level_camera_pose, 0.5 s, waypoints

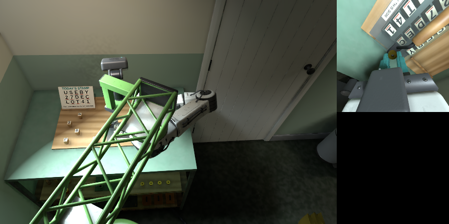R -88 1180 830, 0 100 0, -86 0 51, 23. Base. Camera 1266, 4 79 61, 100 -6 0
R478795457500600500414500551023 B500500500

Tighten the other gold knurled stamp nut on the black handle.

R479795455500600500513500599016
